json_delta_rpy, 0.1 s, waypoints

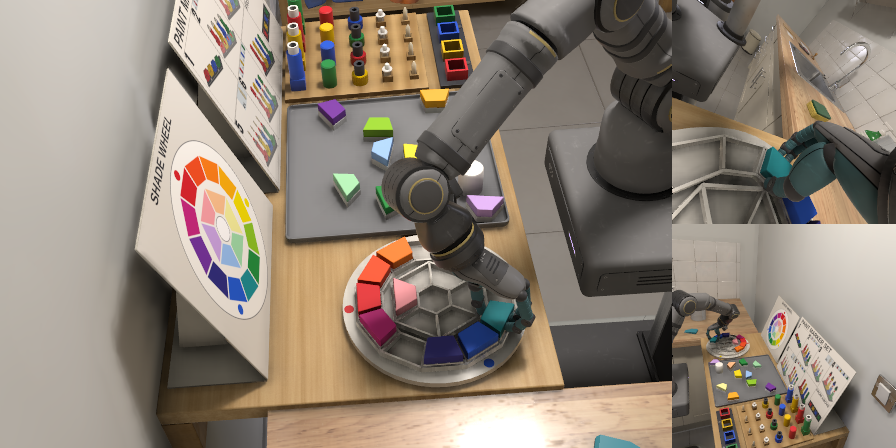R 321 296 35, 0 0 -100, -86 52 0, 26, tips 12 19 104, 17 57 105, 4 58 105. Base. Camera 468 880 865, 5 -67 -74, -100 2 -8

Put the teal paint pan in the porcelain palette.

{"arm": {"position": {"x": 0.0, "y": 0.0, "z": 0.3}, "grip": 0.49, "thumb": {"thumb_x": -0.1, "thumb_y": -5.8, "thumb_z": 0.1}, "index": {"index_x": -0.1, "index_y": 8.4, "index_z": 0.0}, "middle": {"middle_x": 0.0, "middle_y": 7.2, "middle_z": 0.1}}, "base": {"forward": 0.7, "left": -0.2, "turn_left": 0.0}}
